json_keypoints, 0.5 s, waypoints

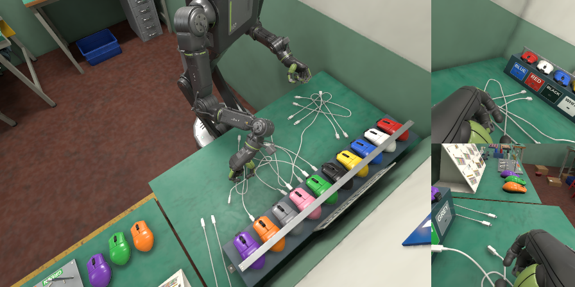R 469 -467 67, 42 -27 -87, -55 -84 -1, 9, tips 18 30 106, 18 65 107, 6 43 74, -10 40 66, -21 39 59. L 402 72 96, 50 -72 -47, -82 -57 0, 10, tips 17 -29 106, 17 -65 108, 6 -43 74, -10 -40 66, -21 -39 59. Base. Camera 588 -716 855, -34 34 -87, 77 63 -5
{"right": {"points": [419.0, -435.5, 171.0, 476.9, -455.2, 66.7, 460.9, -479.6, 66.5], "thumb": [17.9, 29.7, 106.2], "index": [17.9, 64.5, 107.3], "middle": [6.5, 43.3, 73.9], "ring": [-10.3, 40.0, 65.8], "little": [-21.1, 38.8, 59.3]}, "left": {"points": [341.5, 159.1, 152.4, 389.4, 63.7, 95.7, 413.9, 80.6, 95.7], "thumb": [17.5, -29.4, 106.4], "index": [17.4, -64.9, 108.0], "middle": [6.3, -43.4, 74.0], "ring": [-9.8, -40.2, 66.2], "little": [-21.4, -39.0, 59.4]}, "base": [0.0, 0.0, 0.000]}

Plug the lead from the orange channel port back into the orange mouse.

{"right": {"points": [411.2, -496.1, 135.8, 463.4, -527.4, 31.3, 442.6, -547.9, 31.2], "thumb": [17.9, 29.6, 106.2], "index": [17.9, 64.3, 107.2], "middle": [6.5, 43.4, 74.0], "ring": [-10.4, 40.0, 65.9], "little": [-20.9, 39.1, 59.3]}, "left": {"points": [341.9, 158.6, 152.1, 389.8, 63.1, 95.4, 414.3, 80.1, 95.3], "thumb": [17.4, -28.6, 106.5], "index": [17.5, -65.2, 107.8], "middle": [6.3, -43.6, 74.0], "ring": [-9.8, -40.2, 65.9], "little": [-20.8, -39.3, 58.8]}, "base": [0.0, -0.2, 0.000]}
